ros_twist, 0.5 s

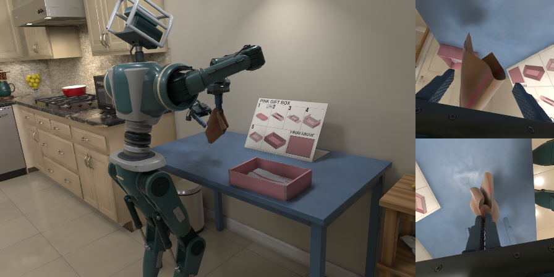R 401 -73 1079, 0 5 -100, -100 3 0, 4. L 414 1 987, 5 -81 -58, 100 6 -1, 102. Base. Camera -702 -1204 1374, 64 72 -28, 73 -68 -7

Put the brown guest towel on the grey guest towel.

right_twist: {linear: {x: 0.000, y: 0.000, z: 0.000}, angular: {x: 0.00, y: 0.00, z: 0.00}}
right_gripper: {position: 0.000}
left_twist: {linear: {x: -0.035, y: -0.001, z: 0.002}, angular: {x: 0.00, y: 0.00, z: 0.00}}
left_gripper: {position: 0.097}
cmd_vel: {linear: {x: 0.000, y: 0.000}, angular: {z: 0.000}}
